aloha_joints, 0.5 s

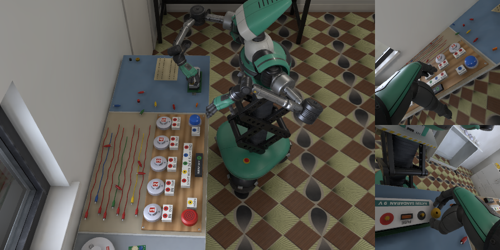R joints 100 39 -94 98 126 -78 -79, 412 -52 68, 0 0 -100, -68 74 0, 29, tips 15 25 124, 24 69 125, 7 69 125, -10 41 62, -22 40 57. L joints 100 110 -60 128 105 -78 7, 359 375 245, 0 0 -100, -97 26 0, 96, tips 15 12 123, 21 -106 124, 4 -106 125, -13 -107 122, -28 -104 102. Torso joints 218. Base. Camera 708 1504 1563, -10 -63 -77, -98 20 -4
[1.749, 1.918, -1.044, 2.240, 1.839, -1.355, 0.128, 1.00, 0.015, 0.012, 0.123, 0.021, -0.106, 0.124, 0.004, -0.106, 0.125, -0.013, -0.107, 0.122, -0.028, -0.104, 0.102, 1.737, 0.685, -1.637, 1.715, 2.203, -1.355, -1.373, 0.30, 0.015, 0.025, 0.124, 0.024, 0.069, 0.125, 0.007, 0.069, 0.125, -0.010, 0.041, 0.062, -0.022, 0.040, 0.057, 0.218, 0.000, 0.000, 0.000]

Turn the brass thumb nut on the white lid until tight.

[1.749, 1.917, -1.044, 2.242, 1.838, -1.356, 0.130, 1.00, 0.015, 0.012, 0.123, 0.021, -0.106, 0.124, 0.004, -0.106, 0.125, -0.013, -0.107, 0.122, -0.028, -0.104, 0.102, 1.764, 0.434, -1.676, 1.500, 2.203, -1.747, -1.952, 0.30, 0.016, 0.025, 0.124, 0.023, 0.069, 0.125, 0.007, 0.069, 0.125, -0.010, 0.041, 0.066, -0.021, 0.040, 0.059, 0.218, 0.000, 0.000, 0.000]
